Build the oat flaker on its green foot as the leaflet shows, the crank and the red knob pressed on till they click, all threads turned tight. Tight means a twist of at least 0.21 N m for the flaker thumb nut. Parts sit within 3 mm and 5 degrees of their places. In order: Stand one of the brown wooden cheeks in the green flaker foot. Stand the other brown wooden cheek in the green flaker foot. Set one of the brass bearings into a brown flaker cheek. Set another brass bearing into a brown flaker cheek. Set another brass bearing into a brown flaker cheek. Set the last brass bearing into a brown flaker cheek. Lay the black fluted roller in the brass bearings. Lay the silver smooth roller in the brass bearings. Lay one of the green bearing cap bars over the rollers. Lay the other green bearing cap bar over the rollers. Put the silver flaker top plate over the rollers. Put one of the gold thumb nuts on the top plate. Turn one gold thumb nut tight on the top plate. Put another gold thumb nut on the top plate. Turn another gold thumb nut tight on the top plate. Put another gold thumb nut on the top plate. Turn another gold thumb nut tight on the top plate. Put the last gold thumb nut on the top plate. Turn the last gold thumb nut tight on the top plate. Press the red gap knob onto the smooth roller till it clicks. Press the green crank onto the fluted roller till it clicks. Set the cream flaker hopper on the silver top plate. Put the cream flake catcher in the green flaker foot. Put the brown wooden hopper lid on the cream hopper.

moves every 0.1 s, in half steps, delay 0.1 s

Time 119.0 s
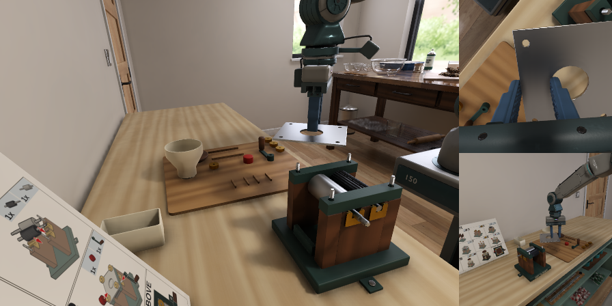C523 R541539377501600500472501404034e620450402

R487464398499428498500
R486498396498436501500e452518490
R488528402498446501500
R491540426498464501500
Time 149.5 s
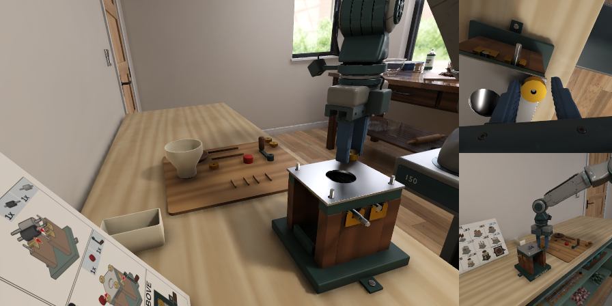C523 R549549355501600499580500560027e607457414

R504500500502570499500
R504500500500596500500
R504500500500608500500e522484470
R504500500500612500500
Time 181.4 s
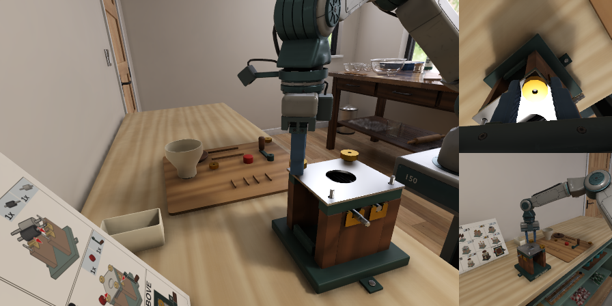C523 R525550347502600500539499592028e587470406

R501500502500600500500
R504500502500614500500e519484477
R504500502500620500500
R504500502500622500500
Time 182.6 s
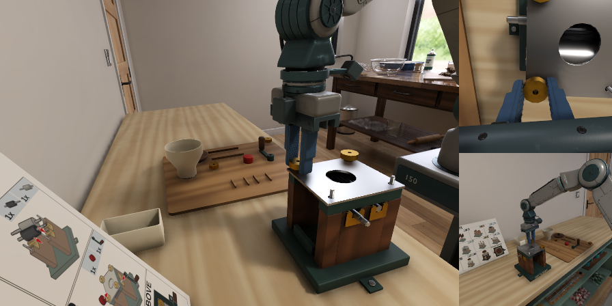C523 R525550347500600500520500402027e597462390

R502500499500620500500
R502500499500620500500
R502500499498620501500
R502500499498622501500
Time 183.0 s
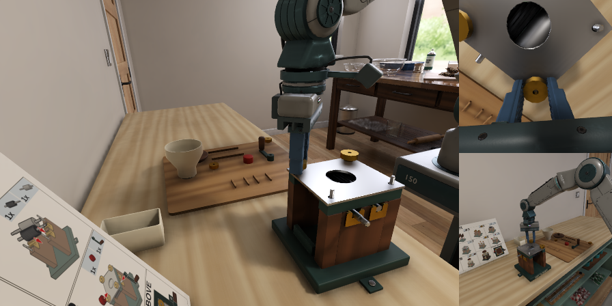C523 R525550347500600501438501422027e600461384

R501500502498622501500
R501500502498620501500e507498484
R501500502500620500500
R501500502500620500500
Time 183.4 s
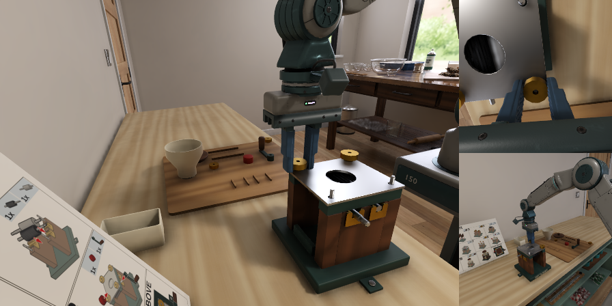C523 R525550347501600501400501498027e601461380

R501500502500622500500
R501500502500620500500
R501500502500610500500
R501500502500594500500
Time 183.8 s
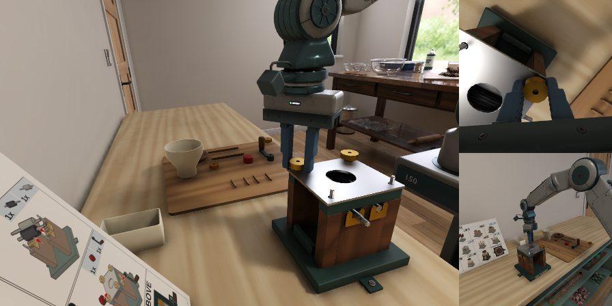C523 R524550347500600501432500574027e603461375

R503500501500556500500
R503500501500520500500
hold
R503500501500500500500
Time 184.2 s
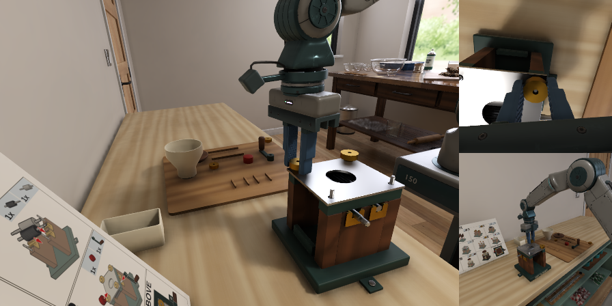C523 R524550347500600501454499589027e604461373

hold
hold
R503500501500462500510
R503500501500426500500
R503500501500402500500
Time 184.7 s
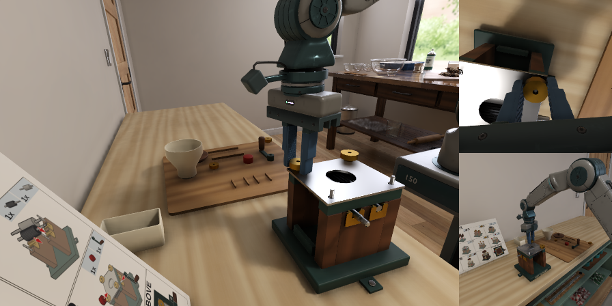C523 R524550347500600501434500575027e603461374

R503500501500392500500e492498528
R503500501500386500500
R501498502500384500500
R502498499500386500500
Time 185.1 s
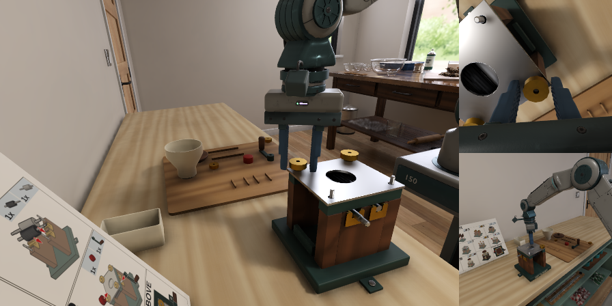C523 R525550347500600501400500505037e601461379

R502500499500388500500
R500500500500388500500
R499500503500388500500
R501500502500388500500
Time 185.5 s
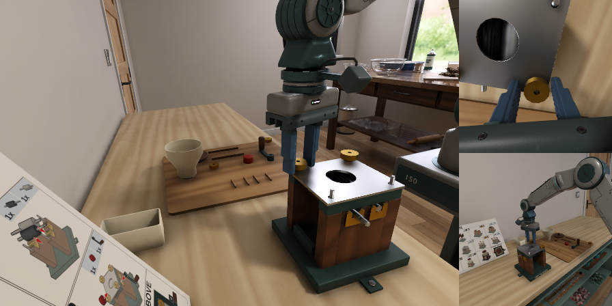C523 R525550347500600500428500430037e600461384

R501500502500388500500
R500500500500388500500e486504527
R500500500500388500500
R501500502500388500500
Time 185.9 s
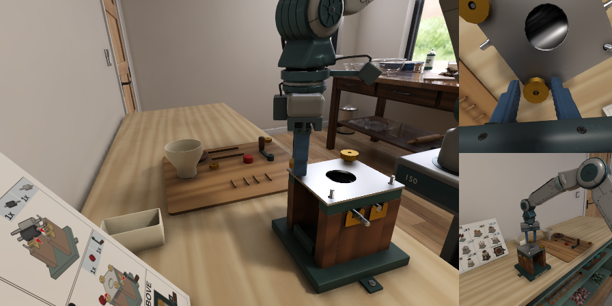C523 R525550347501600500501500400037e598462389

R500500500500388500500
R500500500500388500500
R498500501501388502500
R500500500501388502500
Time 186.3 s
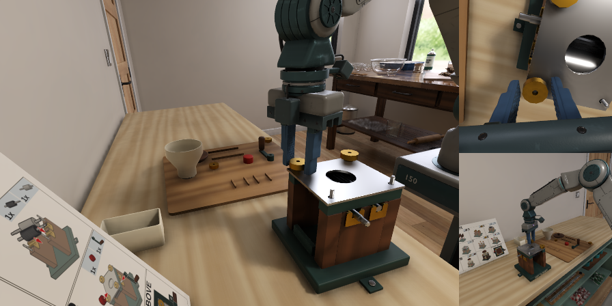C523 R525550347501600500574500432037e595463393

R500500500500388500500e483512529
R498502501502388499500
R499500503500390500500
R500500500500398500500
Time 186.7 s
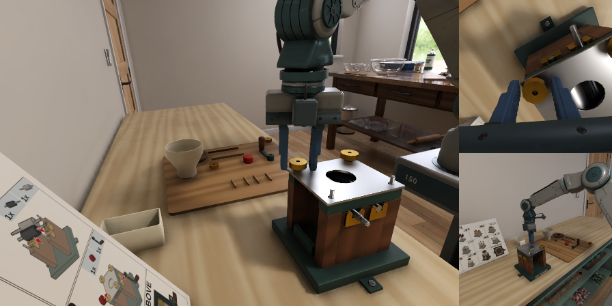C523 R525550347501600500600499507037e592465399

R500500500500412500500
R498500501500446500500
R500500500
hold
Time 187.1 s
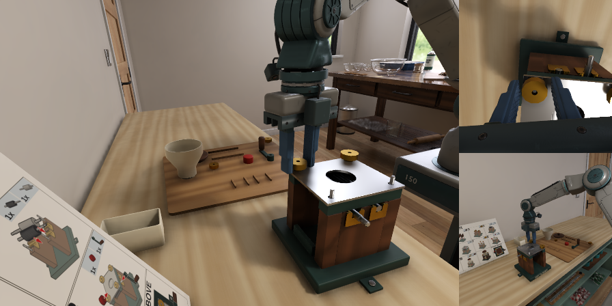C523 R525550347501600500588499547037e590467402

hold
R500500500500536500463
R500500500500572500500
R502500499500596500500
